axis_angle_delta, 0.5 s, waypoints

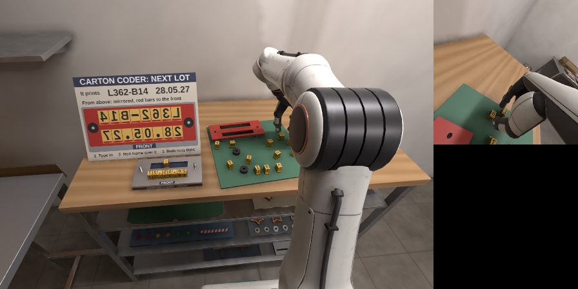R 647 -168 75, -1 4 -100, 6 -100 -4, 17, tips 29 33 177, 30 80 178, 9 62 105, -14 57 94, -31 56 87. Base. Camera 24 151 593, 73 -5 -68, -7 -100 0

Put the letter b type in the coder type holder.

position: 0.6 0.0 -2.6; rotation: -0.09 -1.00 0.00 0.4; gripper: 1.8; thumb: 0.0 0.0 0.0; index: 0.0 0.1 -0.1; middle: 0.0 -0.1 0.0; ring: 0.0 0.0 0.0; little: 0.0 0.0 0.0
base: 0.0 0.0 0.0
